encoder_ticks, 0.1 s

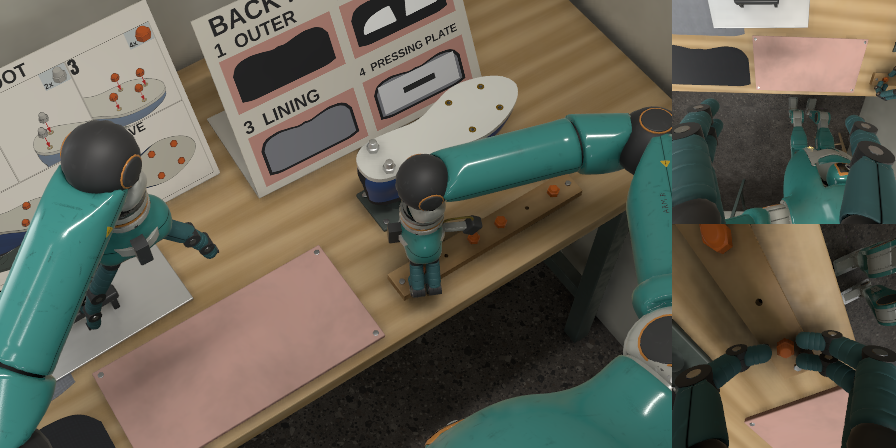R joints 93 61 -66 114 84 -89 -83, 457 -147 16, 0 0 -100, -92 40 0, 22, tips 0 -20 130, 12 19 131, -12 19 131. L joints 137 74 -69 93 -61 115 -32, 455 224 357, 0 0 -100, 0 -100 0, 126, tips 0 75 145, 12 -74 147, -12 -74 147. Torso joints 393. Base. Camera -151 303 1386, 46 -24 -85, -52 -86 -4
3105,2742,1296,3347,3002,1032,1106,22,0,-20,130,12,19,131,-12,19,131,3609,2893,1260,3106,1351,3361,1679,126,0,75,145,12,-74,147,-12,-74,147,393,0,0,2048

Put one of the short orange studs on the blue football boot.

3105,2742,1296,3348,3001,1032,1107,16,0,-16,130,12,15,131,-12,15,131,3609,2893,1260,3106,1351,3361,1679,126,0,75,145,12,-74,147,-12,-74,147,393,0,0,2048
